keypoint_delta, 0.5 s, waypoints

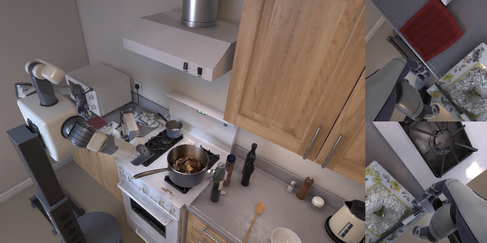R -393 1075 1264, -70 67 27, 60 75 -28, 60, tips 15 9 124, 24 84 126, 6 84 125, -10 40 66, -22 39 59. L -660 1076 1434, 54 67 -52, 51 -75 -42, 60, tips 15 -9 124, 24 -84 126, 7 -85 126, -10 -40 66, -22 -39 59. Base. Camera 2145, 2 61 80, 100 -4 0

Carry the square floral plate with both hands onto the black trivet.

R500498500497496501502504499t500500500i500500500m500500500r500500500l500500501 L499498501501497497497503501t500499500i500500500m500501500r500500499l500500500 B500500500
